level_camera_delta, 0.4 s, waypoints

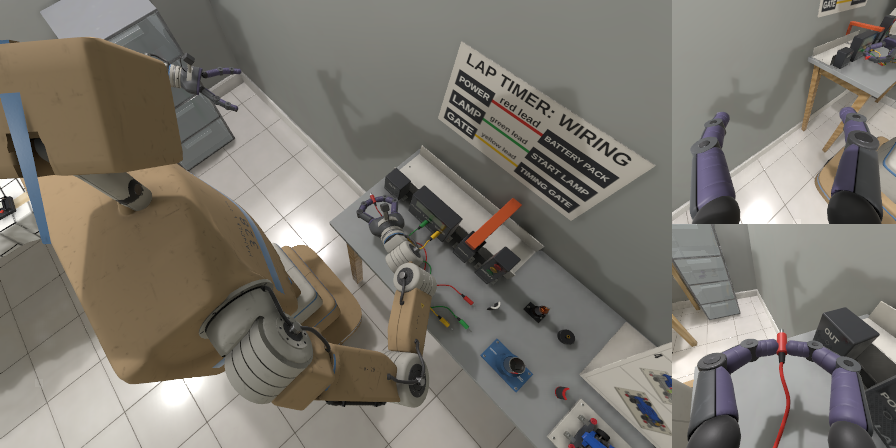R 36 843 419, -26 38 89, 96 0 28, 6, tips 0 -13 130, 0 9 130. L -370 720 745, 91 41 4, 6 -2 -100, 126, tips 0 75 146, 0 -74 147. Base. Camera 917, -8 92 38, 100 9 0

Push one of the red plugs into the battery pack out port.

R503493502501535500494t500518487i500475481 L500500500500500500500 B500500500
